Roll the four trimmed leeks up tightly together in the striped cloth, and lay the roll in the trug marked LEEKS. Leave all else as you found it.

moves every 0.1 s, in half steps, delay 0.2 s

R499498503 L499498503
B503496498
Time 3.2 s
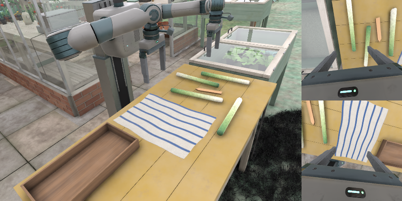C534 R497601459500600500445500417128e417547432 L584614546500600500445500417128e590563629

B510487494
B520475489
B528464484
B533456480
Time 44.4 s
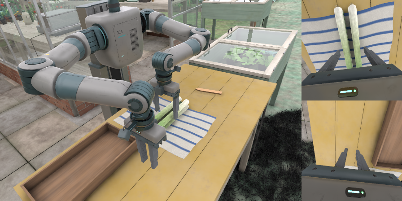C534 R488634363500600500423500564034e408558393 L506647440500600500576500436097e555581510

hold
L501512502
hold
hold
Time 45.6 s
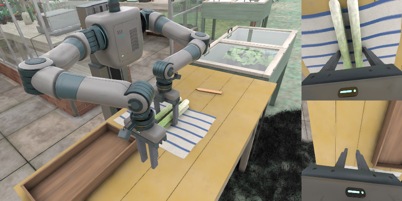C534 R488634363500600500423500564034e408558393 L506653440500600500576500436088e554585510

hold
L499498503500500500497
hold
L502498504500500500497
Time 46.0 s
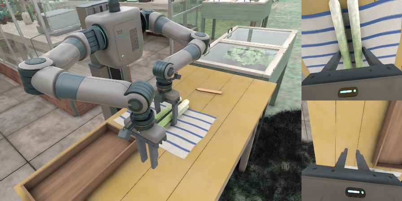C534 R488634363500600500423500564034e408558393 L506653440500600500576500436082e554585510

hold
L499498503500500500497
L499498503
L499498503498500501497
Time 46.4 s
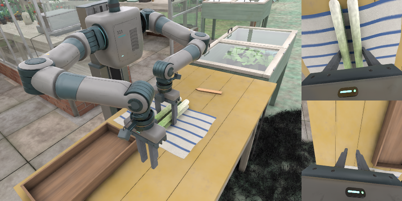C534 R488634363500600500423500564034e408558393 L506653440500600500576500436076e554585510

hold
L499498503500500500497
L499498503500500500500
L499498503500500500497
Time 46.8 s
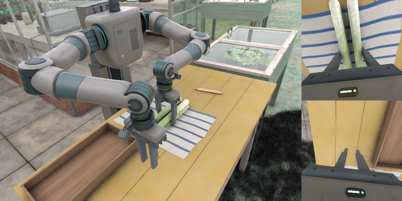C534 R488634363500600500423500564034e408558393 L506653440500600500576500436071e555585510

hold
L501496502500500500497
hold
L499496503500500500497
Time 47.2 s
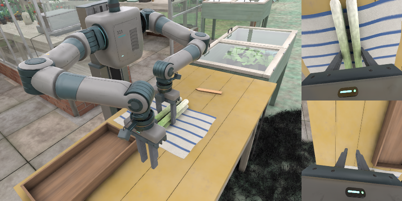C534 R488634363500600500423500564034e408558393 L506653440500600500576500436065e554585510

L499498503
L499498503500500500497
hold
L499498503500500500497
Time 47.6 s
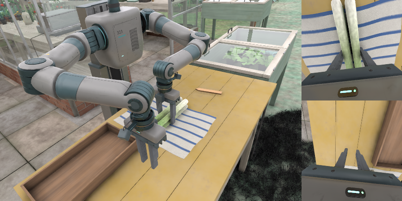C534 R488634363500600500423500564034e408558393 L506653440500600500576500436060e554585510

hold
L499498503500500500497
hold
L501498502500500500497
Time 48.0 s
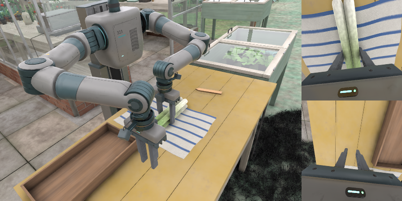C534 R488634363500600500423500564034e408558393 L506653440500600500577500436055e554585510

hold
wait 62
L499498503498500501513
hold
hold
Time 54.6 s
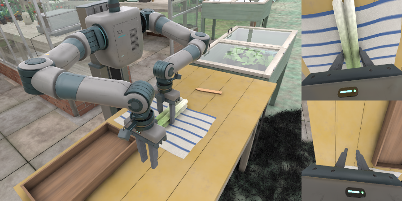C534 R488634363500600500423500564034e408558393 L506653440500600500577500436060e554585510

hold
R508496512 L499480503
R530496532 L499438503
R554496555 L512400503e507450497
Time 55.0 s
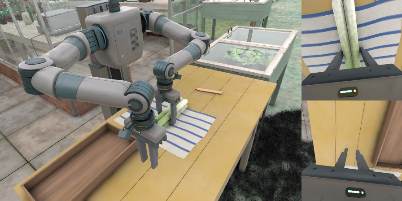C534 R488634363500600500423500564034e408558393 L506653440499600500577500436068e555585510

R570496571 L541386503
R578494579 L574402503
R579494580e571492505 L608434501
R579496580e576492507 L630466500500500500492
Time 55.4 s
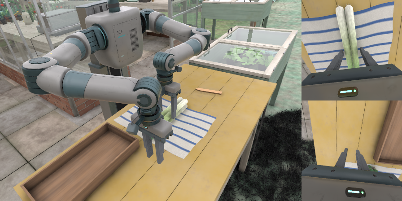C534 R496634371500600500423500564034e415557393 L509639440500600500576500436068e558576511

R578498579500502500500e575492510 L643486500
R575508576 L648494500499498498492
R567528568 L649498499
R552552555 L643510500499498498492
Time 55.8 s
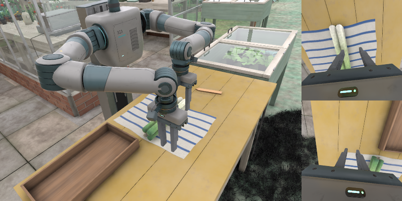C534 R509634382500600500423500564034e426556394 L529634439499600500576500436052e565573518

R533574538 L623542500
R516584521 L596574502499500498492
R505582511 L558598502
R502570504 L529602502
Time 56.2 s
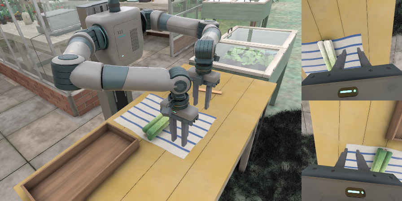C534 R517642390500600499424500565034e433561395 L551637438499600500577500436036e569575522

R500554504 L510590502
R499538503 L502566504
R499522503 L499538503
L499518503500500500500
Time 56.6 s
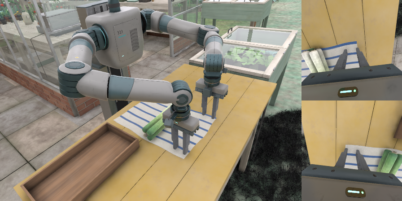C534 R517653391500600500424500565034e435566395 L556652438500600500577500436036e568583523

hold
hold
hold
R499508503501500502493 L499508503500500500492
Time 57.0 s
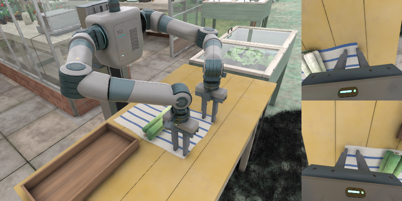C534 R517654391500600499424501564034e435566395 L556654438500600500577500436036e568583522

hold
R499506503500500500492 L499508503500500500492
hold
R498506501500500500497 L501508502500500500496
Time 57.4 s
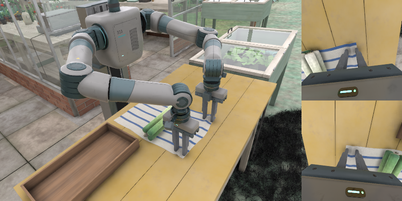C534 R518654391500600500424500565021e435566395 L556654438500600500577500436021e568583522

hold
hold
R498506501501500502492 L499508503500500500492
hold
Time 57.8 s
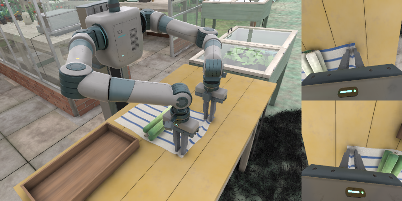C534 R517654391500600499424500565018e435566395 L556654438500600500577500436018e568583522

R499508503500500500497 L499508503500500500497
hold
R497508503500500500497 L499508503500500500497
hold
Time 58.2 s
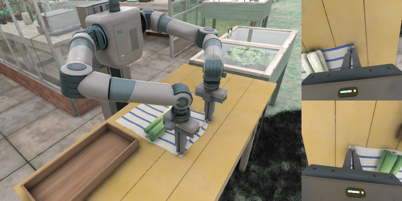C534 R518654391500600500424500565005e435566395 L556654438500600500577499436006e568583522

R498508501
hold
R498508501501500502497 L501508502500500500497
hold
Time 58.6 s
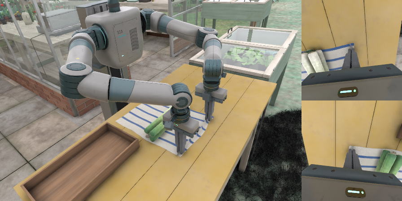C534 R518654391500600499424500565002e435566395 L556654438500600500577499436002e568583522

hold
hold
hold
hold
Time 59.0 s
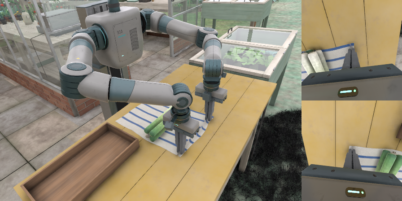C534 R518654391500600500424500565002e435566395 L556654438500600500577500436002e568583522

hold
R489478509500500500500 L492480510
R480450518e479466497 L482452517
R471420527e469454495 L471424527
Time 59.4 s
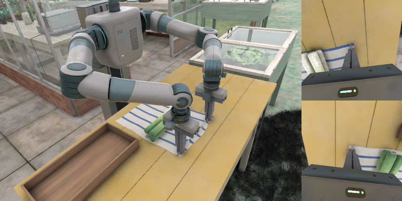C534 R518654391500600500424500565002e435566395 L556654438500600500577500436002e568583522

R461404535 L461406535
R447406547 L448408546
R436418556 L437420553501500502500
R425432561 L428436559
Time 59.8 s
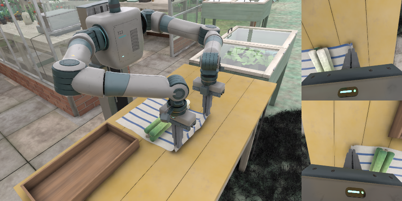C534 R513643395500600499424501565002e428559394 L552644442501600499577499436002e571577526

R418446566 L422446565
R417462569 L421460567
R419474568e440486499 L421472567
R427492562 L427490562
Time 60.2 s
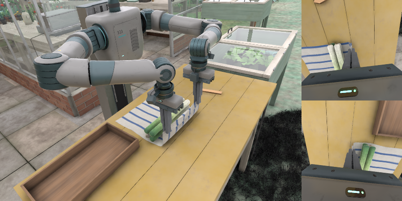C534 R502633404500600499424501565002e416555394 L541634450501600499577499436002e575573529

R435508554 L437508555
R446522545 L448522546
R458530537 L458530537
R467534528 L467532528
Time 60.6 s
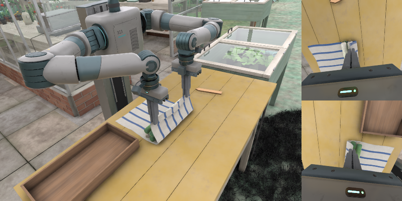C534 R491632413500600499424501564002e408554394 L530632460500600499577499436002e576574531

R475532522 L473532523
R483524516 L483522516
hold
L496504506
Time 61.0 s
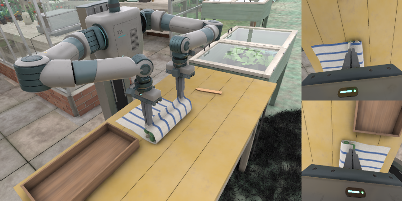C534 R486637418500600500424500565002e405557393 L525637464500600500577500436002e576578532

hold
hold
hold
R499498503500500500540 L499498503500500500540
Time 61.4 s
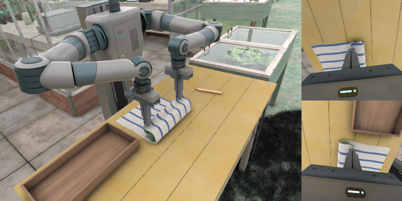C534 R485638418500600500424500565002e405557393 L524639465500600500577500436002e576578532

R499498503500500500540 L499498503500500500540
R499498503500500500540 L499498503500500500540
R501498502500500500538 L501498502500500500540
L501498502500500500535
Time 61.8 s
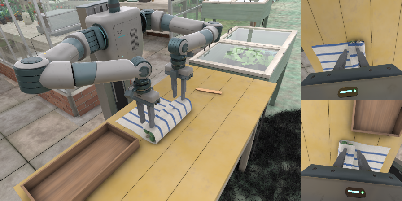C534 R485638418500600500424500565042e405557393 L524639465500600500577500436045e576578532

hold
hold
hold
hold
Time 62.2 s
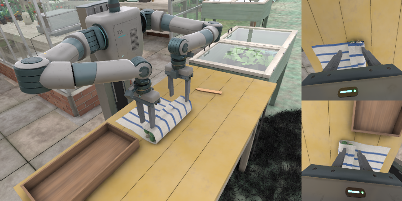C534 R485639418500600500424500565077e405557393 L524638465500600500577500436080e576578532

hold
R499498503 L499500503
R495502504 L496504506
R491506509 L491506509
R480506518 L480506518e498516501
R469502528 L467502528
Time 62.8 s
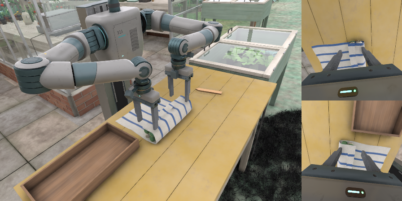C534 R485639418500600500424500564080e405558393 L524639465500600500577500436080e576578532

R459500536 L458500537
R454498539 L454498539
R454498539 L453498541
R456500538 L454502539
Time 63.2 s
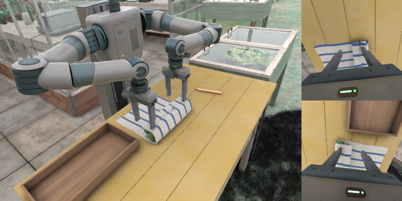C534 R480640422500600500424500565080e401558394 L519640469500600500577500436080e575580532

R464516532e486506502 L462518533
R474536525 L474536525
R484556514 L487558515
R491564509500500500492 L492564510500500500492
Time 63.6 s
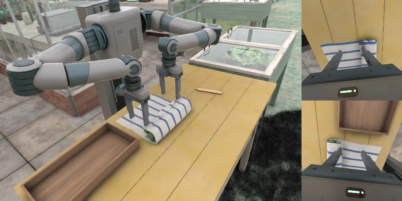C534 R474641428500600500424500565080e397559394 L512641474500600500577499436080e575582531

R478538519 L478538519
R462504533500500500492 L462504533500500500492
R462472533 L462472533
R475460522500500500492 L473460523500500500492
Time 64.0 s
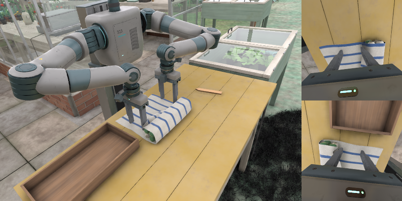C534 R471649429500600500424500565064e396563394 L510649476500600500577500436064e574587531

R490468511 L490468511
R498482505500500500492 L497482503500500500492
hold
R499496503500500500492 L499496503500500500492
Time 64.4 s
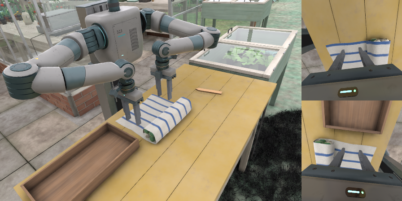C534 R467644433500600500424500565048e393562395 L506644480500600500577500436048e573585530

hold
R499496503500500500496 L499498503500500500496
hold
R501498502
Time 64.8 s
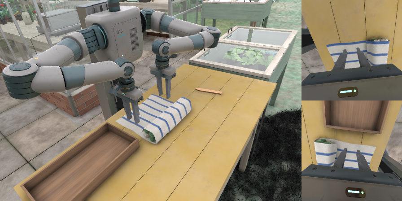C534 R467644433500600500424500565036e393562395 L506644480500600500577500436036e573585530

hold
hold
B495498500
B483494499
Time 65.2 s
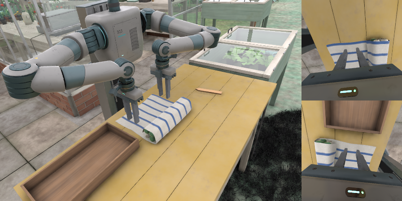C534 R467644433500600500424500565036e393562395 L506644480500600500577500436036e573585530

B467490499
B456486498
B453485498
B459486498
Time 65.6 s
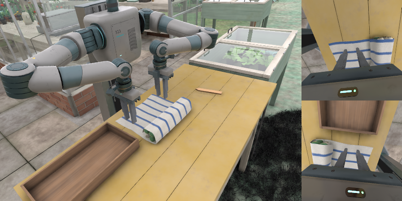C534 R459644436500600500424499565036e381562399 L498644483500600500577500436036e562585534

B472491499
hold
hold
hold
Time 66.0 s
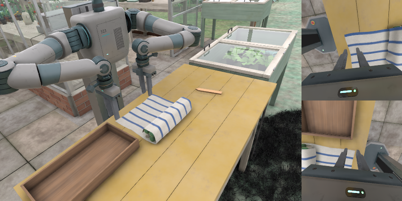C534 R442644442501600500424501565036e369562404 L481644489501600500576499436036e549585539

L499498503
hold
hold
hold
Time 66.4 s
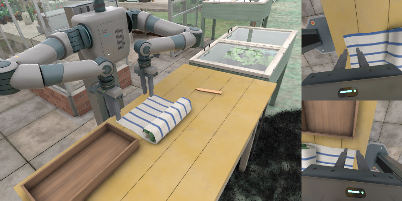C534 R444644442500600500424500565036e369562404 L483644488500600500577500436036e550585538

hold
hold
hold
hold
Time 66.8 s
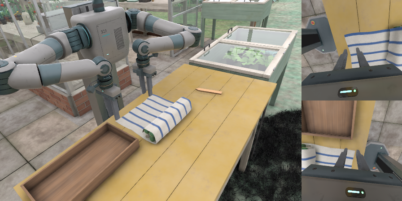C534 R443644442500600500424500565036e369562404 L483644488500600500577500436036e550585538

R523524522500498500500 L521524526
R547548540501498502500 L541548545501500502500
R550566541 L544566548
R535564528501498502500 L530564532
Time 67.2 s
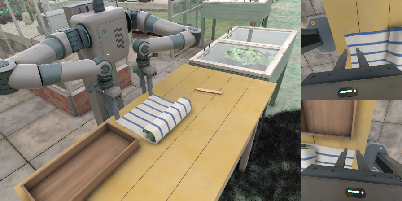C534 R445645443500600500424500565036e374563403 L484645490501600500577500436036e552587542

R512544512 L511546515
R500524504
hold
hold
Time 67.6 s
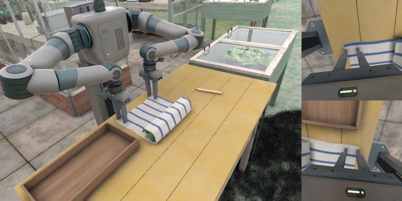C534 R450654447499600500423499564036e381567402 L489654494500600500577500436036e554591547

hold
R497508503 L499508503501500502500
R497508503503500501492 L499508503501500502492
hold
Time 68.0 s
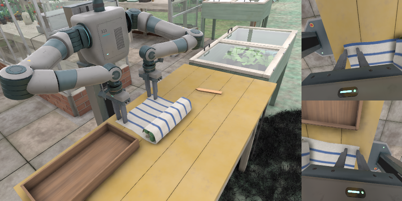C534 R450654447500600500423500564036e381567402 L489654494500600500577500436036e554591547

L497508503501500502497
R497508503502500504497
hold
hold
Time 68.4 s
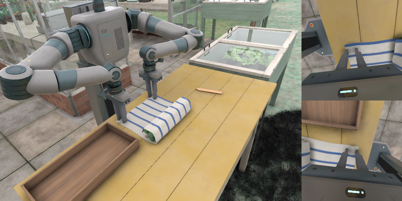C534 R451654447500600500423500564026e381567402 L489654494500600500577500436027e554591547

R495508504503500501492 L497508503503500501492
hold
L497508503503500501497
hold
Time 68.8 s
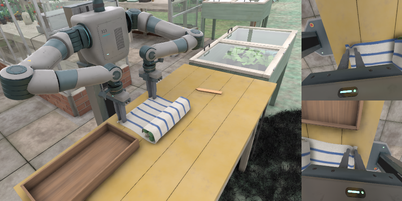C534 R451654447500600500423500564019e381567402 L489654494500600500577500436020e554591547

R495508504501500502492 L497508503501500502492
hold
R495508503501500502497 L497508503501500502497
hold
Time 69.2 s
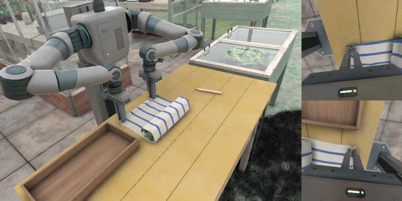C534 R451654447500600500423500564011e381567402 L489654494500600500577501436011e554591547

R495508503501500502497 L498508505501500502497
hold
R495508503501500502497 L500508504503500501497
hold
